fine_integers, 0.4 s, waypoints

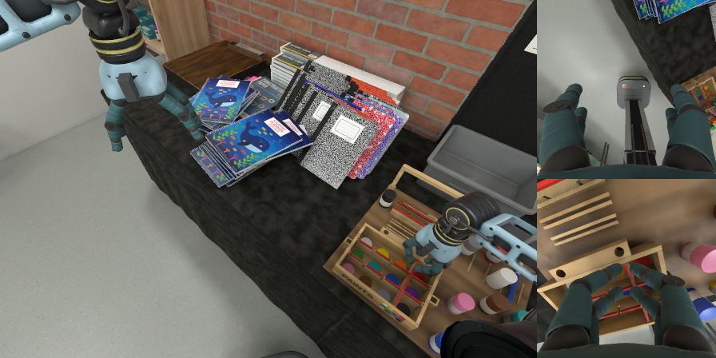R 290 -450 81, -2 -1 -100, -96 -29 2, 8, tips 19 -12 131, 19 12 131, -19 12 131, -19 -12 131. L 503 96 427, 0 0 -100, 0 -100 0, 112, tips 19 66 131, 19 -66 131, -19 -66 131, -19 66 131. Base. Camera 127 -17 718, 62 -13 -78, -21 -98 0
28985,-44967,8101,25054,-18584,-155,811,1857,-1221,13095,1857,1210,13123,-1857,1234,13090,-1857,-1228,13104,50264,9646,42655,-31404,-3,21,11170,1857,6610,13104,1857,-6607,13105,-1857,-6607,13105,-1857,6614,13102,0,0,0

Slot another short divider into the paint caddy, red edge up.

33927,-50188,8086,18182,-25484,-149,819,1857,-1149,13090,1857,1221,13119,-1857,1246,13086,-1857,-1241,13100,50343,9593,42621,-31410,-3,14,11170,1857,6610,13104,1857,-6607,13105,-1857,-6607,13105,-1857,6614,13102,0,-7,5
